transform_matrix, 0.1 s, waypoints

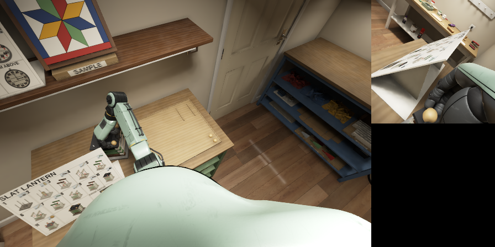R 579 221 189, 0 0 -100, -37 93 0, 21, tips 20 36 148, 31 76 150, 8 77 150, -13 48 79. Base. Camera 97 -23 936, 52 -18 -83, -33 -95 0
matrix: -0.929 -0.369 0.000 0.579 -0.369 0.929 0.003 0.221 -0.001 0.003 -1.000 0.189; gripper: 0.021; thumb: 0.020 0.036 0.148; index: 0.031 0.076 0.150; middle: 0.008 0.077 0.150; ring: -0.013 0.048 0.079
base: 0.000 0.000 0.000

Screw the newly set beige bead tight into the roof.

matrix: -0.949 -0.315 0.005 0.579 -0.315 0.949 0.001 0.220 -0.005 -0.001 -1.000 0.188; gripper: 0.015; thumb: 0.019 0.039 0.148; index: 0.031 0.074 0.150; middle: 0.008 0.072 0.150
base: 0.000 0.000 -0.001
